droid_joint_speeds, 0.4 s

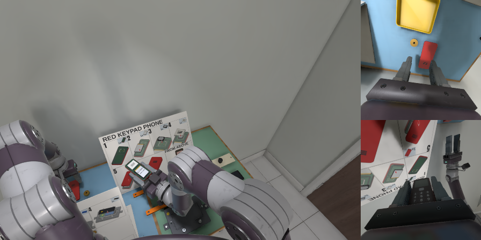R joints -43 34 60 88 -11 -92 1, 392 178 187, 59 81 0, -81 59 2, 52. L joints 42 41 23 84 -2 31 -13, 387 487 95, 0 2 -100, -46 89 2, 46. Torso joints 803. Base. Camera 25 4 831, 72 0 -69, 0 -100 0

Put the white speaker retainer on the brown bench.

[0.00, 0.00, 0.00, 0.00, 0.00, 0.00, 0.00, 0.55, -0.34, -0.59, 0.03, 0.47, 0.00, 0.11, 0.63, 0.51, 0.000, 0.000, 0.000, 0.000]
